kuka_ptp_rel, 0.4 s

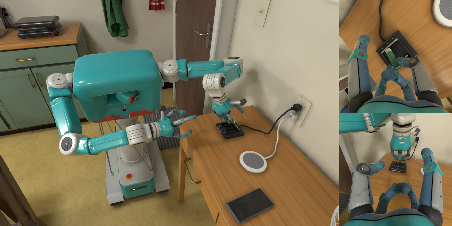R joints 75 6 -44 80 102 -38 85, 435 242 111, -15 99 -7, 78 8 -62, 64, tips 0 -38 124, 72 0 123, 0 39 124, 17 0 79. L joints 75 88 -45 118 -95 115 49, 429 438 74, 5 41 -91, 100 3 7, 9, tips 0 11 123, 73 0 123, 0 -11 124, 17 0 79. Torso joints 202. Camera 1016 16 644, -76 20 -62, 26 96 -1

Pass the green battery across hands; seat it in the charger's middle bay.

R: PTP_REL {A1 0.01, A2 0.03, A3 -0.03, A4 0.09, A5 -0.06, A6 0.04, A7 0.09}
R: GRIP(63.3)
L: PTP_REL {A1 -0.27, A2 -1.47, A3 -1.88, A4 -2.18, A5 -0.06, A6 0.94, A7 -3.03}
L: GRIP(0.0)
